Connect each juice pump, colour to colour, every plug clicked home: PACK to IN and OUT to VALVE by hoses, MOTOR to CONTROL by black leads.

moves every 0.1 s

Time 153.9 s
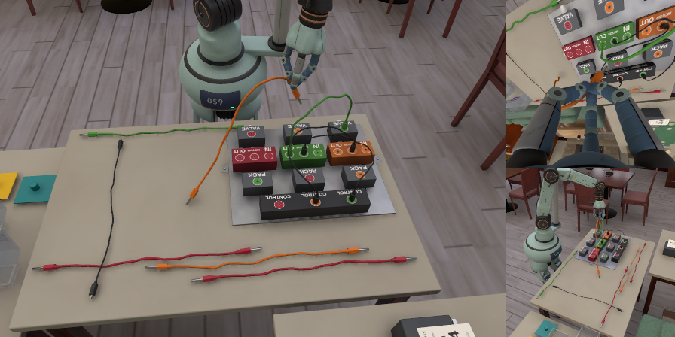C550 R526640443484598490573505432000t500492647i504502646m491507648e484553512

R522506541498499514500
R515513527499499509500
R506509511500499504500
hold
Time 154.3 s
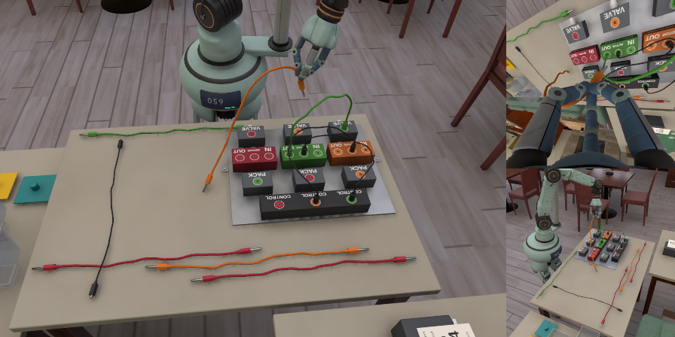C550 R532643455470594487573514433000t500492647i504502646m491507648e488553514

hold
hold
hold
hold
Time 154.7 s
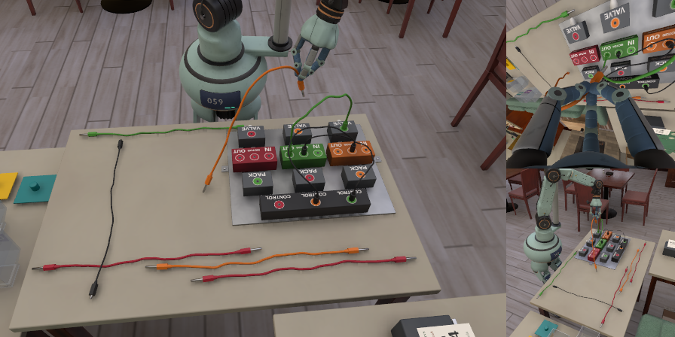C550 R532643455470595487573514433000t500492647i504502646m491507648e488553514

hold
hold
hold
hold
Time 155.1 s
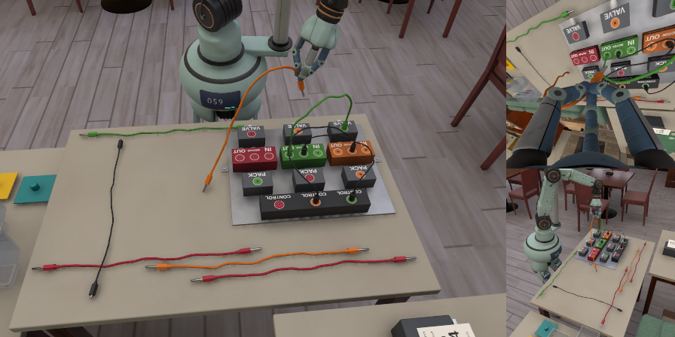C550 R532643455470595487573514433000t500492647i504502646m491507648e488553514

hold
hold
hold
hold
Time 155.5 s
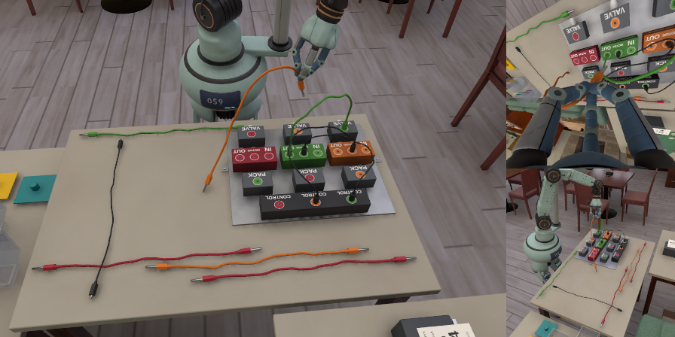C550 R532643455470595487573514433000t500492647i504502646m491507648e488553514

R496513502
R492527505500501501500
R491538508500502506500
R493544511500503512500
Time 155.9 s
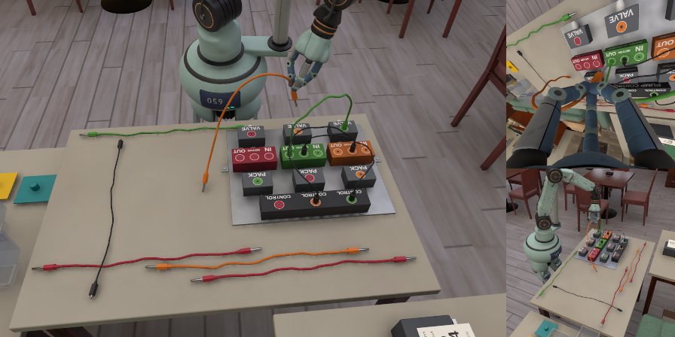C550 R529656458464592488570519432000t500492647i504502646m491507648e490554512

R502547514500501515500
R510546517499499515500
R518542520497496513500
R522537521495494511500
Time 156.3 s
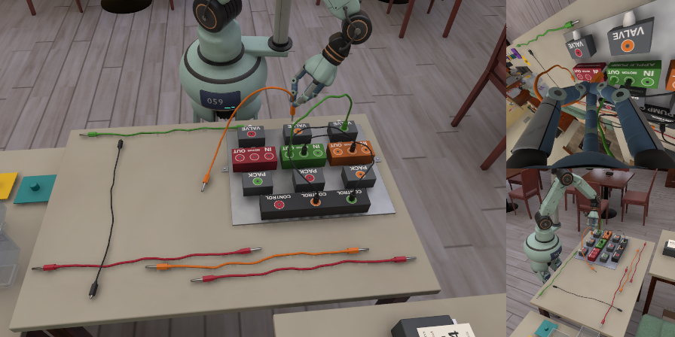C550 R534675465445582484567531433000t500492647i504503646m491507648e509563504

R521528516495495507500
R517521510496497504500
R509516504
R503512501
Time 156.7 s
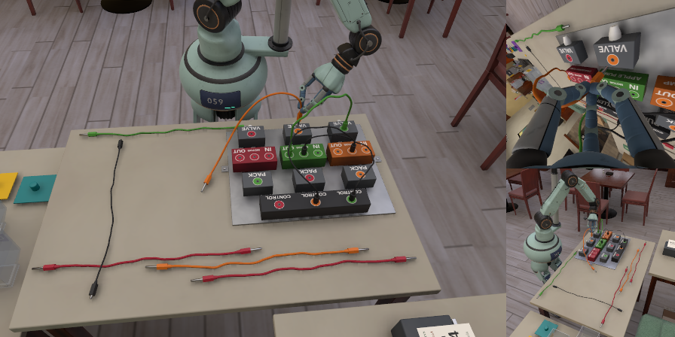C550 R539684469441578477568532434000t500492647i504503646m491507648e521571504

R500506500
R500502500
hold
hold
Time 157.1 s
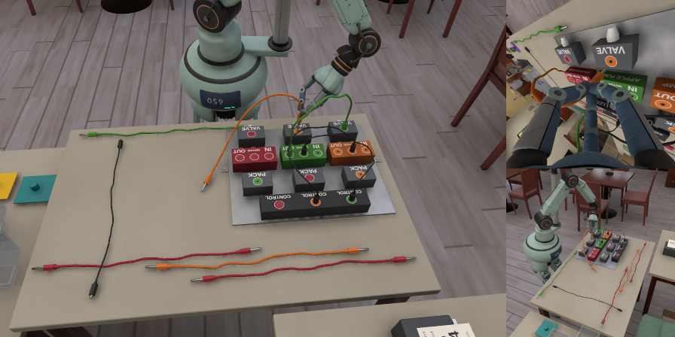C550 R540685469442578478568532434000t500492647i504503646m491507648e522571503

hold
R500503501
R501506502
R501506501
